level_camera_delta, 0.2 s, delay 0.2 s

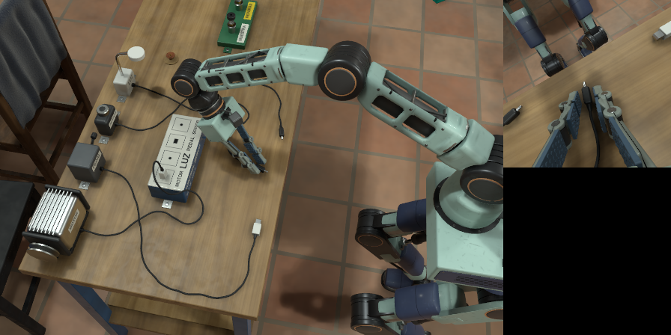R 3 1081 683, 52 80 -29, -48 0 -88, 22. Base. Camera 1107, 0 85 53, 100 1 0

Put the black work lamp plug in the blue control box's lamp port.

R500502500500500500478 B500500500
